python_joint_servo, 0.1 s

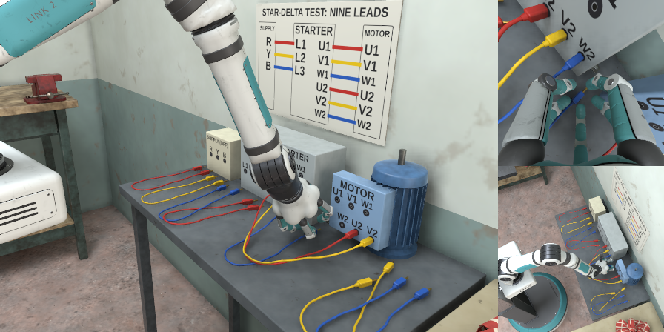R joints 28 50 107 -62 -29 138, 667 -199 46, 69 12 -72, -6 -97 -22, 37, tips 0 -27 147, 26 -9 146, 16 22 147, -16 21 147, -26 -8 146. Torso joints 718. Base. Camera -56 -674 493, 69 63 -35, 68 -74 0
arm.servo_j([0.485, 0.867, 1.869, -1.082, -0.500, 2.416])
arm.gripper.move(0.037)
arm.move_thumb(0.000, -0.027, 0.147)
arm.move_index(0.026, -0.009, 0.146)
arm.move_middle(0.016, 0.022, 0.147)
arm.move_ring(-0.016, 0.021, 0.147)
arm.move_little(-0.026, -0.008, 0.146)
torso.move(0.718)
base.move(0.000, 0.000, 0.000)

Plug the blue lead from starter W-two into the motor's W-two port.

arm.servo_j([0.478, 0.881, 1.864, -1.027, -0.493, 2.388])
arm.gripper.move(0.038)
arm.move_thumb(0.000, -0.026, 0.147)
arm.move_ring(-0.016, 0.022, 0.147)
arm.move_little(-0.025, -0.009, 0.147)
